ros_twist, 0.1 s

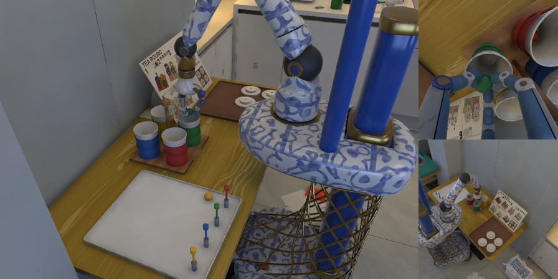R 445 -3 878, 1 0 -100, 88 48 1, 23, tips 0 -23 147, 11 6 146, -20 12 147. Base. Camera -36 970 1558, 30 -74 -60, -93 -37 -1

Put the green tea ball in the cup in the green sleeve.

twist: {linear: {x: 0.000, y: 0.007, z: -0.045}, angular: {x: 0.00, y: 0.00, z: 0.00}}
gripper: {position: 0.008}
thumb: {thumb_x: 0.000, thumb_y: 0.000, thumb_z: 0.000}
index: {index_x: 0.000, index_y: 0.000, index_z: 0.000}
middle: {middle_x: 0.000, middle_y: 0.000, middle_z: 0.000}
cmd_vel: {linear: {x: 0.000, y: 0.000}, angular: {z: 0.00}}
